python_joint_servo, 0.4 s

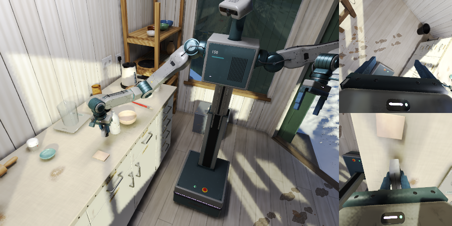R joints 33 38 62 28 -108 -30, 565 -613 111, -18 -2 -98, 20 -98 -2, 23. L joints 10 113 134 -81 60 79, 437 382 467, 43 -8 -90, 48 -82 30, 110. Torso joints 938. Camera 1334 56 919, -78 -26 -57, -35 93 5
right.servo_j([0.567, 0.666, 1.076, 0.484, -1.893, -0.527])
right.gripper.move(0.023)
left.servo_j([0.177, 1.975, 2.345, -1.406, 1.041, 1.376])
left.gripper.move(0.110)
torso.move(0.938)

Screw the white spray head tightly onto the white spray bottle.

right.servo_j([0.409, 0.905, 1.388, 0.794, -1.878, -0.897])
right.gripper.move(0.000)
left.servo_j([0.175, 1.976, 2.343, -1.406, 1.039, 1.375])
